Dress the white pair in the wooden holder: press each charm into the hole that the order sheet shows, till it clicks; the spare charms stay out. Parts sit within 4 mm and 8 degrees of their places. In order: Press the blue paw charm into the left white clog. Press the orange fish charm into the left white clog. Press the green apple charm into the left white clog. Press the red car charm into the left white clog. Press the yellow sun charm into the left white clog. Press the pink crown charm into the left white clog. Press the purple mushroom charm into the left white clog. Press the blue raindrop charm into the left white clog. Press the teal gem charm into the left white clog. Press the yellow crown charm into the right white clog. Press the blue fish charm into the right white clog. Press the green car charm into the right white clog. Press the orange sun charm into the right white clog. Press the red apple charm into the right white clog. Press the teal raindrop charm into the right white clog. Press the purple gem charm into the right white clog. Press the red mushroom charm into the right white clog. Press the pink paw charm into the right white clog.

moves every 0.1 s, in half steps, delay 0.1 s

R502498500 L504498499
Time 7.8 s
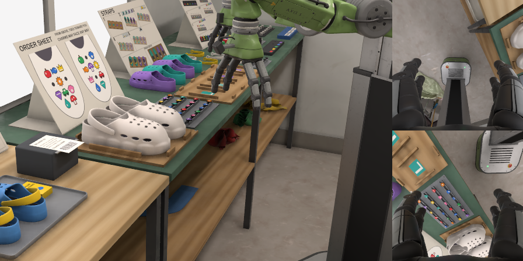C522 R534611709500600500560500420126t518426647i518574647m482574647r482426647e594573668 L532603564500600500440500580126t518574647i518426647m482426647r482574647e606556579

hold
L502498500
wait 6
L505500497
R492498494 L509500477
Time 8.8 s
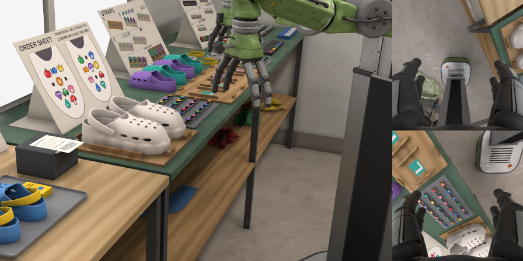C522 R534611709500600500560500420126t518426647i518574647m482574647r482426647e594573668 L532603564500600500440500580126t518574647i518426647m482426647r482574647e606556579

R478496485 L515498453500498500500
R461494475 L523498426500492500500
R449492468499500502500 L528500408500488500500
R443494461497500505500 L533502401500482500500
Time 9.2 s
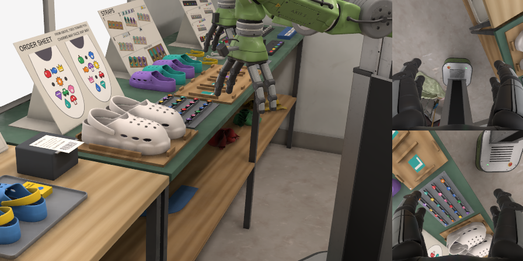C522 R530611707500600500560500420126t518426647i518574647m482574647r482426647e592573670 L534603557500600500439500579126t518574647i518426647m482426647r482574647e607555576

R440492457497500505500 L537500400500478500500
R443492455497498505500 L539500401500474500500
R448492451496498507500 L543500402498472500500
R453492446496500507500 L548500405498472500500
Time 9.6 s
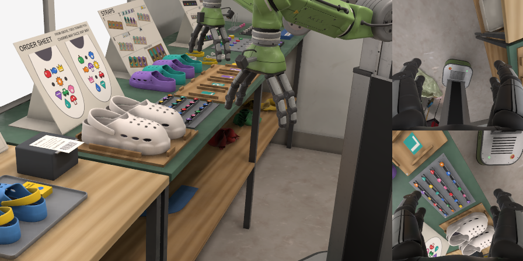C522 R518610699499600499560500420126t518426647i518574647m482574647r482426647e584574672 L540603537500600501428500570126t518574647i518426647m482426647r482574647e609555567

R456492441496500507500 L553498408498472500500
R462492438496500507500e478504495 L558498411500472500500
R465492435495498505500e482498492 L560500413500472500500
R470492431495498505500e485498491 L565500415500472500500
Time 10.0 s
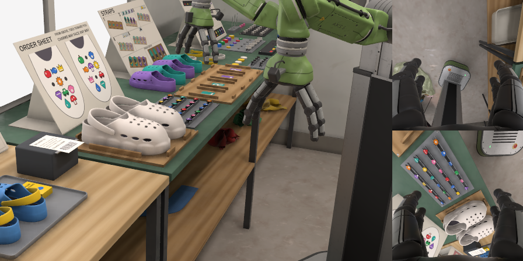C522 R506609685494600496561500421126t518426647i518574647m482574647r482426647e579576672 L552604514500600501414499551126t518574647i518426647m482426647r482574647e613555559

R474494430495500505500e489502488 L570500418498472499500
R480492429496500507500e493500487 L574498424498474499500
R484492430496498507500e497500486 L577500427498474500500
R490492428495498505500e497504486 L579500430500472500500
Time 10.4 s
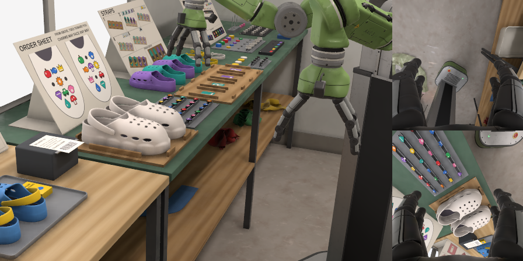C522 R500608670491599493561500421126t518426647i518574647m482574647r482426647e577575669 L566604497500600501406500533126t518574647i518426647m482426647r482574647e618555552

R496494427495500505500e499504486 L582500434500472500500
R500492426495500505500 L585500437500472498500
R504492427495498505500 L588500441500472498500
R510494425495498505500 L590500446498472499500
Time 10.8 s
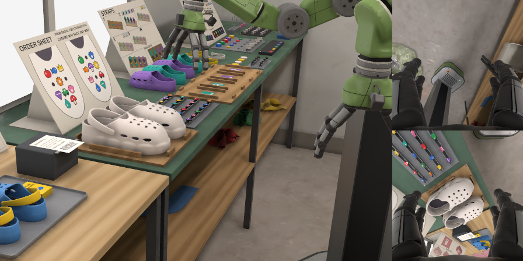C522 R498607657488599491562500421126t518426647i518574647m482574647r482426647e576575667 L581604484499600501401499516126t518574647i518426647m482426647r482574647e625556546

R514494426495498505500 L593498450498472500500
R519494429495500505500 L596500455500472500500
R524494432495500505500 L597498459500472500500
R528494433495498503500 L598500465500472498500
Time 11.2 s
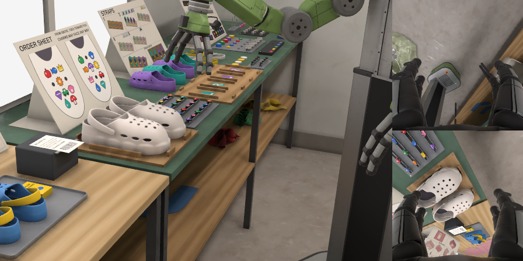C522 R501605639484598488562501422126t518426647i518574647m482574647r482426647e578578664 L602604472499600501400499492126t518574647i518426647m482426647r482574647e633556541

R533494434495498503500 L599500469500474498500
R537496435495498503500 L600500473500474498500
R540496438 L601498477498476499500
R540494445497500503500 L602498480498482500500
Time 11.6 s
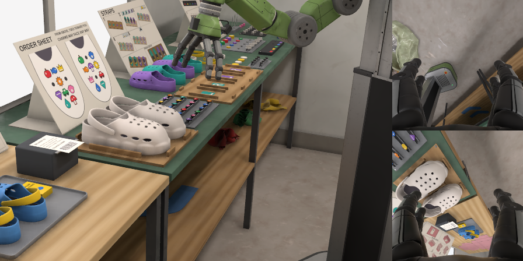C522 R507604624481597485563501422126t518426647i518574647m482574647r482426647e580581662 L623605464500600501404500473126t518574647i518426647m482426647r482574647e641556538

R537494451 L599498483500488500500
R532496463 L580500488500492498500
R521498476 L556498492
R510500489 L529498499
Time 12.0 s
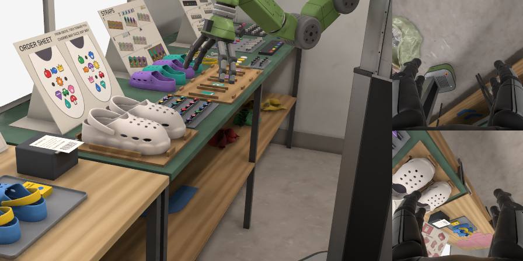C522 R515603613479597485563501422126t518426647i518574647m482574647r482426647e583582660 L643605460499600501407499463126t518574647i518426647m482426647r482574647e649556536

hold
hold
L499498502500500500500
hold
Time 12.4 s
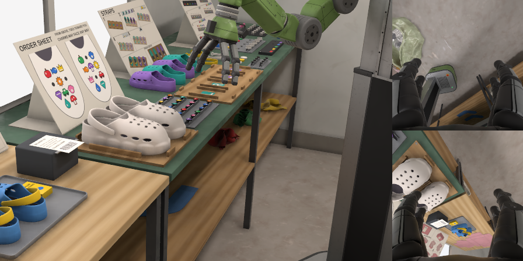C522 R516603611479597484563501422126t518426647i518574647m482574647r482426647e583582660 L647605460500600500407500463126t518574647i518426647m482426647r482574647e651556536

hold
hold
hold
R499498504 L500496506
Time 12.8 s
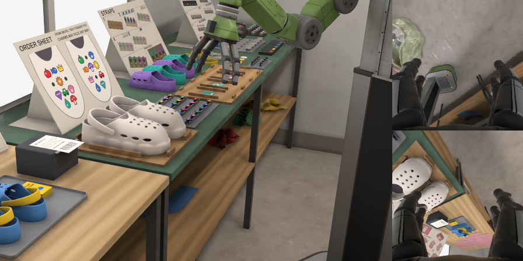C522 R516603611480597484563501422126t518426647i518574647m482574647r482426647e583582660 L647605459500600501407500463126t518574647i518426647m482426647r482574647e651556535

R500498506 L500494506
hold
hold
hold
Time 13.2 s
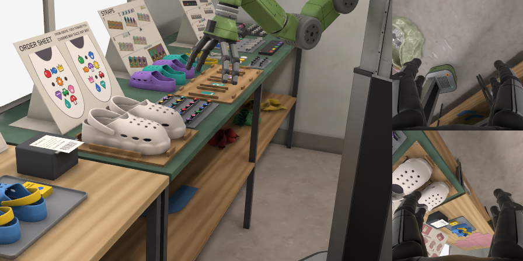C522 R516603612480597484563500422126t518426647i518574647m482574647r482426647e583582660 L646605460500600500407500463126t518574647i518426647m482426647r482574647e651556536

hold
B502501495
B505504486
B509507476
L498500501 B513509466
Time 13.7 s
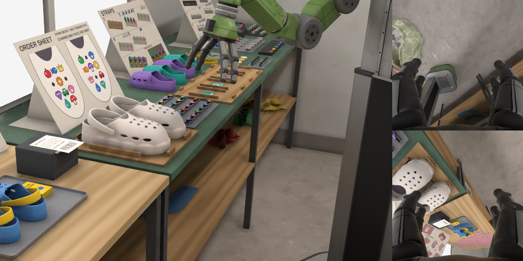C522 R515603614479597484561500421126t518426647i518574647m482574647r482426647e583582660 L642604459500600500406500465126t518574647i518426647m482426647r482574647e649556534

B516511457
B519514448
B523516440
B526517433
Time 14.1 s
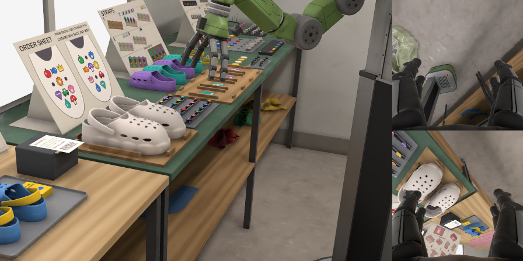C522 R511603620478597487552501414126t518426647i518574647m482574647r482426647e583582659 L619605452500600501403500476126t518574647i518426647m482426647r482574647e633556527

B528518428
B529519423
B530520420
B531521418
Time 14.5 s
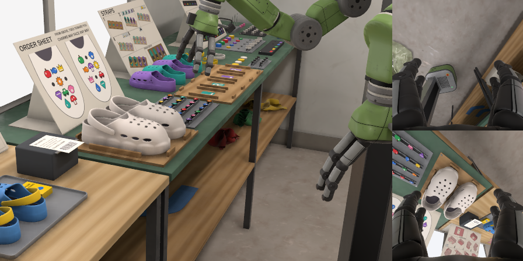C522 R503603637475597493530501405126t518426647i518574647m482574647r482426647e583582658 L569605448500600501400500499126t518574647i518426647m482426647r482574647e605556518

B532521417
B532521417
B531520419
B530520422
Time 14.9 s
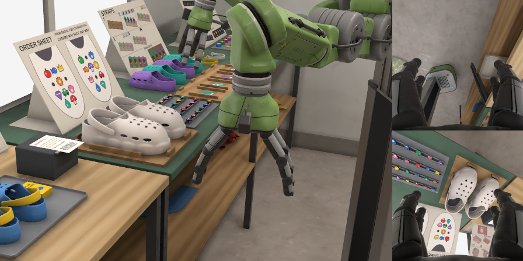C522 R500603655474597499506501400126t518426647i518574647m482574647r482426647e583582656 L518605456500600501403500524126t518574647i518426647m482426647r482574647e570556515

B529519426
B526517431
B523515438
B520514446
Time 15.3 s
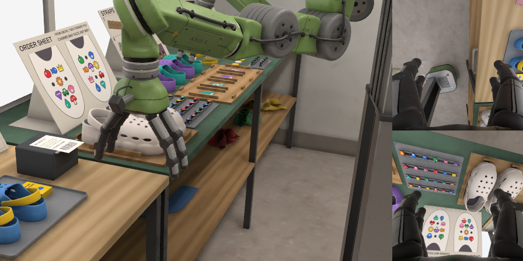C522 R501603671475597504485501401126t518426647i518574647m482574647r482426647e582582655 L477605473501600501410500544126t518574647i518426647m482426647r482574647e539556520

B518513454
B514510463
B510507473
B506504483
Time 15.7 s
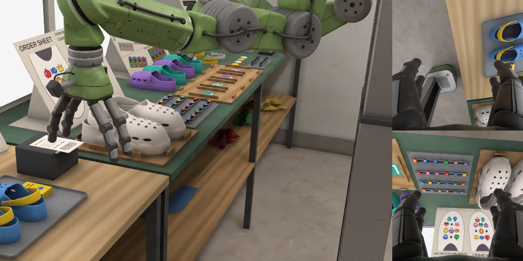C522 R503603681475597508472501404126t518426647i518574647m482574647r482426647e582582654 L454605487501600500416500555126t518574647i518426647m482426647r482574647e520556527

hold
hold
hold
hold
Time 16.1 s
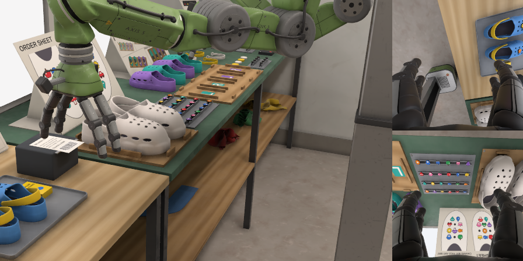C522 R504603683475597508471500404126t518426647i518574647m482574647r482426647e582582654 L451605490500600500417500556126t518574647i518426647m482426647r482574647e516556529

hold
hold
hold
hold
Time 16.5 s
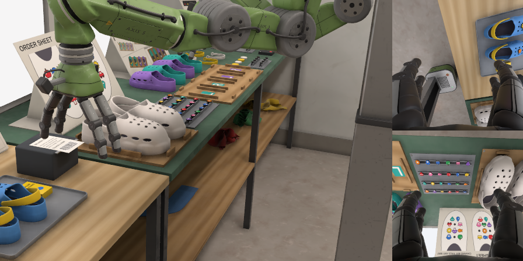C522 R504603682475597508471501404126t518426647i518574647m482574647r482426647e582582654 L451605490500600501417500556126t518574647i518426647m482426647r482574647e516556528

hold
R507506509500498500500t500503500i500498500m500498500r500502500
R508514518500496500500t500508500i500492500m500492500r500508500
R508520524500490500500t500512500i500488500m500488500r500512500
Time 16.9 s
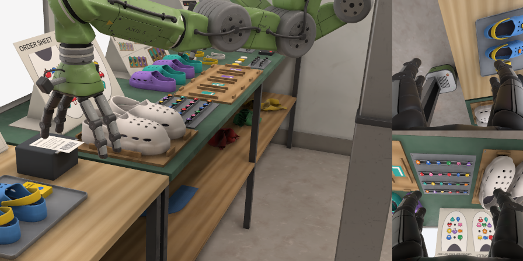C522 R504603683475597508471501404126t518427647i518573647m482573647r482427647e582582654 L451605490500600501417500556126t518574647i518426647m482426647r482574647e516556528

R508522526500482500500t500510500i500489500m500489500r500511500
R509522522499478497500t500508500i500489500m500489500r500511500
R510516519501478498500t500505500i500489500m500489500r500511500
R508514518500480500500t500505500i500489500m500489500r500511500
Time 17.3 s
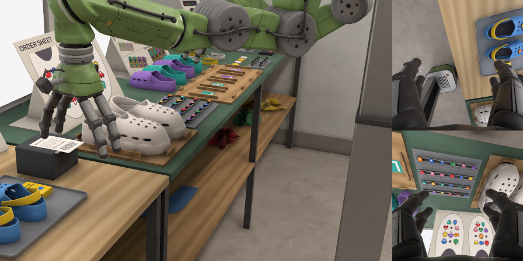C522 R506609688476597504484500401100t518441647i518557647m482557647r482443647e582584655 L451605490500600501417500556126t518574647i518426647m482426647r482574647e516556528

R509516516500478500500t500506500i500489500m500489500r500511500
R509516516501478498500t500507500i500489496m500489496r500511496
R507516515501478498500t500508500i500489491m500489491r500511491
R507514515501478498500t500509499i500488485m500488485r500512485
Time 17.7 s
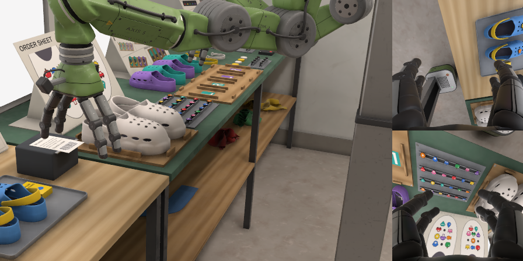C522 R507612691476597501498501400081t518448647i518545646m482545646r482455646e583584656 L451605490500600501417500556126t518574647i518426647m482426647r482574647e516556528

R509514516501478498500t500509496i500489488m500489488r500511488
R509516516501478498500t500509492i500490493m500490493r500510493
R509516516500478500500t500509488i500490497m500490497r500510497
R509516516501478498500t500511488i500490499m500490499r500510499
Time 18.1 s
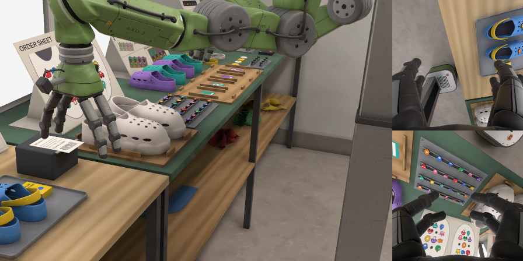C522 R508615694478597497517501401051t518462641i518528631m482528631r482472631e582584657 L451605490500600501417500556126t518574647i518426647m482426647r482574647e516556528

R509514516501478498500t500510492i500494500m500494500r500506500
R509514516501478498500t500507496i500495500m500495500r500505500
R509516516501480498500t500505499i500496500m500496500r500504500
R509516516501478498500t500505500
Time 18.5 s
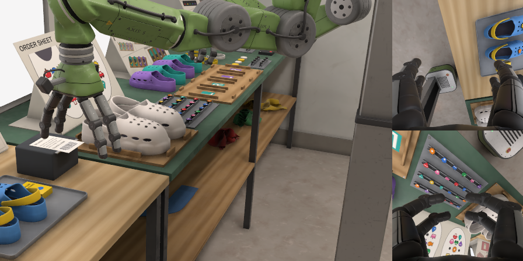C522 R510619697480598494532500405031t518473631i518520631m482520631r482480631e582583659 L451605490500600501417500556126t518574647i518426647m482426647r482574647e516556528

R510518514500478500500t500507500
R508518513500478500500t500506500
R508518513501478498500t500501499i500498499m500498499r500502499
R508518513501478498500t500503498i500493497m500493497r500507497
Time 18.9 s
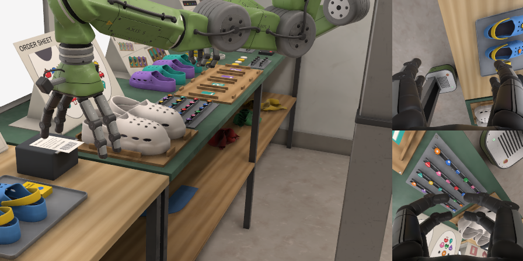C522 R511623700482598491547500412021t518480631i518518631m482518631r482482631e581583660 L451605490500600501417500556126t518574647i518426647m482426647r482574647e516556528

R509518512503478499500t500501499i500499499m500499499r500501499
R509520510503478499500t500502501i500502501m500502501r500498501
R509520510503478499500
R509520512500478500500
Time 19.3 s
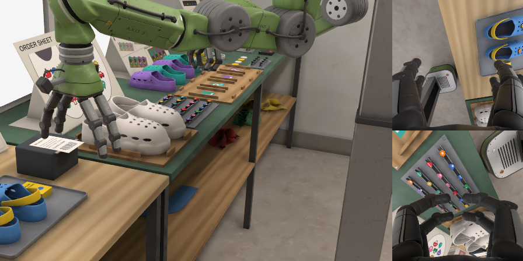C522 R512627702485598489561500421018t518482630i518516630m482516630r482484630e580583661 L451605490500600501417500556126t518574647i518426647m482426647r482574647e516556528

R507520511500478500500
R507522509503480499500r500499500
R508522507503478499500
R509522505503478499500
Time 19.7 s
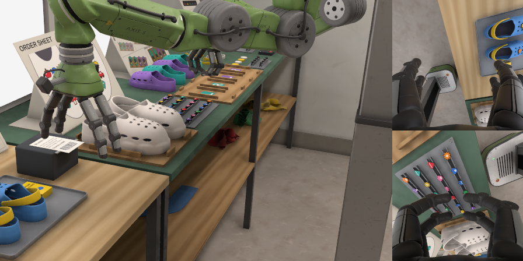C522 R514632704488599488573500432019t518482631i518517630m482517630r482483631e579583662 L451605490500600501417500556126t518574647i518426647m482426647r482574647e516556528

R507522505503478499500
R507524505501478498500
R507524505500478500500
R507524505502478501500
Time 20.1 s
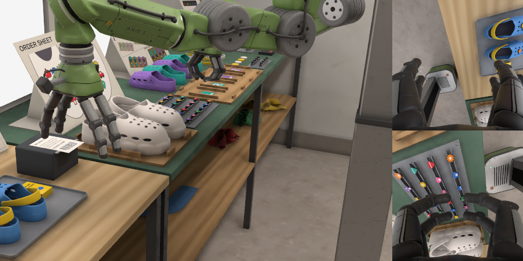C522 R515637705491599486583500445019t518482631i518517631m482517630r482482630e578583663 L451605490500600501417500556126t518574647i518426647m482426647r482574647e516556528

R507524505502478501500
R506526502503478499500
R506532502503480499500
R506538502502484501500
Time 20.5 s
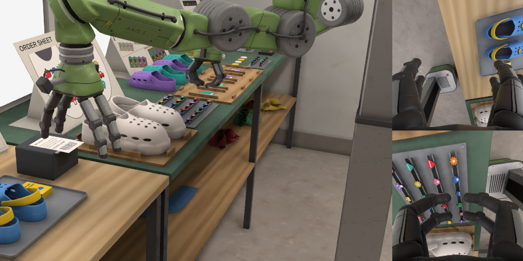C522 R516642705494599487591500459019t518482631i518517631m482517630r482482630e578584664 L451605490500600501417500556126t518574647i518426647m482426647r482574647e516556528

R506540502500488500500
R504534501500494500500
R502524501
R503512499
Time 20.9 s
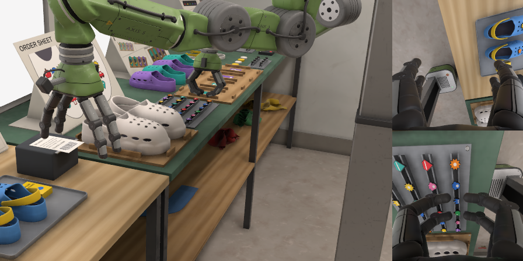C522 R516650706495599486594500466019t518482631i518517631m482517631r482482630e578586664 L451605490500600501417500556126t518574647i518426647m482426647r482574647e516556528

R503504499
hold
hold
R501512503
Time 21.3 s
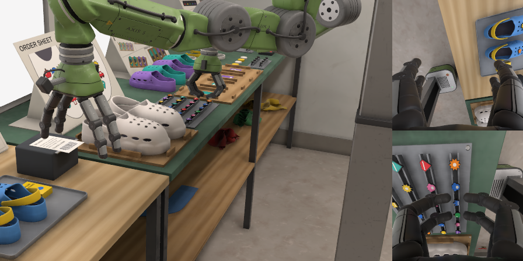C522 R516651705495599486594500465019t518482631i518517631m482517631r482482630e578587664 L451605490500600501417500556126t518574647i518426647m482426647r482574647e516556528

R499524504
R499528504
R501526503502498501500
R502520501
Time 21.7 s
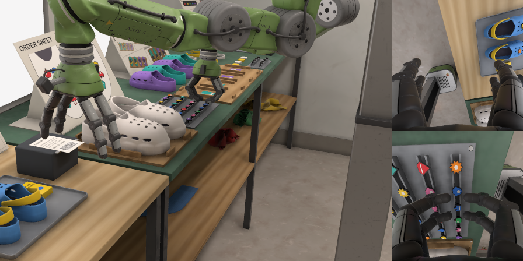C522 R516655706495599486594500465019t518482631i518517631m482517631r482482630e577588664 L451605490500600501417500556126t518574647i518426647m482426647r482574647e516556528

R502514501t500503500i500497500m500497500r500503500
R502508501t500505500i500495500m500495500r500505500
Rt500505500i500495500m500495500
Rt500504500i500496500m500496500r500505500
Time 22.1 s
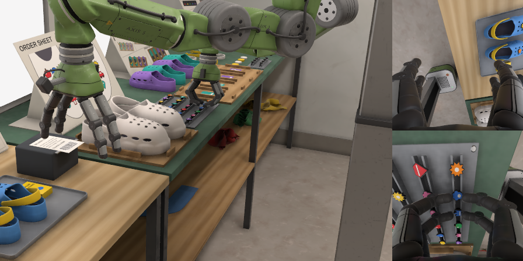C522 R516659706495599487594500466013t518486631i518514631m482514631r482485631e577589664 L451605490500600501417500556126t518574647i518426647m482426647r482574647e516556528

Rt500500499i500497498m500498499r500502499
Rt500502497i500494496m500496497r500504497
hold
R502490501t500505498i500493497m500495498r500504498
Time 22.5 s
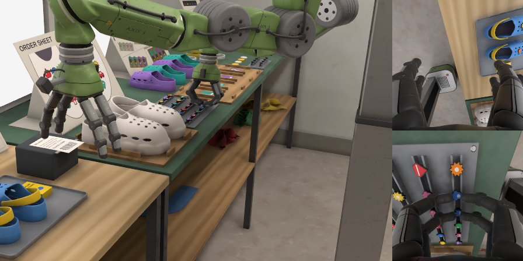C522 R516659706495599487594500466012t518486631i518514630m482511629r482489629e577589664 L451605490500600501417500556126t518574647i518426647m482426647r482574647e516556528

R503476499i500492497r500504499
R498456493t500506497i500491496m500497499
R490440481499500502500t500507497i500489495m500496499r500504499
R474438459497500503500t500508496i500488494m500495498r500505498
